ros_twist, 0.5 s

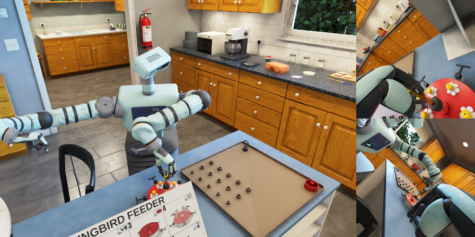R 481 -411 201, 0 42 -91, -1 91 42, 0, tips 18 37 67, 15 40 105, 5 37 63. L 598 64 134, 0 0 -100, -49 -87 -1, 11, tips 13 -27 105, 20 -50 105, 5 -50 105. Base. Camera 1341 47 752, -89 8 -45, 9 100 -1

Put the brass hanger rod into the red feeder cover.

right_twist: {linear: {x: 0.000, y: 0.000, z: 0.000}, angular: {x: 0.00, y: 0.00, z: 0.00}}
right_gripper: {position: 0.000}
right_thumb: {thumb_x: 0.000, thumb_y: 0.000, thumb_z: 0.000}
right_index: {index_x: 0.000, index_y: 0.000, index_z: 0.000}
right_middle: {middle_x: 0.000, middle_y: 0.000, middle_z: 0.000}
left_twist: {linear: {x: -0.002, y: -0.005, z: -0.013}, angular: {x: 0.02, y: -0.04, z: 0.00}}
left_gripper: {position: 0.000}
left_thumb: {thumb_x: -0.002, thumb_y: 0.001, thumb_z: 0.000}
left_index: {index_x: 0.000, index_y: 0.000, index_z: 0.000}
left_middle: {middle_x: 0.000, middle_y: 0.000, middle_z: 0.000}
cmd_vel: {linear: {x: 0.000, y: 0.000}, angular: {z: 0.000}}
